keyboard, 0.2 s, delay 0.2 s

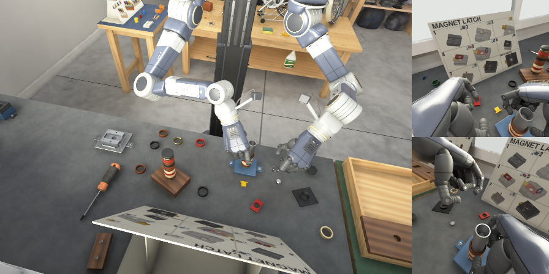R 174 628 465, 43 90 4, 5 2 -100, 26, tips 17 18 107, 16 75 108, 6 43 69, -10 42 60, -22 40 54. L 235 570 400, -48 86 20, 38 0 93, 26, tips 17 -18 106, 16 -75 108, 6 -43 74, -10 -40 66, -21 -39 60. Base. Camera 703, 4 76 65, 100 -5 0

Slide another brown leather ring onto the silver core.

R> a42 r1 w9 q2 x1 ring 0 0 1 little 0 -1 2 L> x1
